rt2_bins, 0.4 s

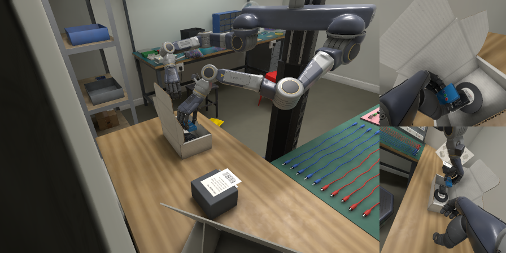R 369 -427 152, -5 6 -100, 67 74 1, 50, tips 15 14 124, 21 79 126, 4 80 125, -13 80 122, -27 81 110. L 528 -224 120, 0 0 -100, -92 38 0, 35, tips 15 -21 124, 21 -71 126, 4 -71 125, -12 -71 122, -28 -68 110. Base. Camera 1132 357 637, -61 -58 -54, -65 76 -7

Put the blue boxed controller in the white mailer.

0 128 128 128 128 128 128 119 128 128 128 128 128 128 128 128 128 128 128 128 128 128 128 128 128 92 128 128 128 202 128 128 128 128 128 128 128 128 128 128 128 128 128 128 128 128 128 128
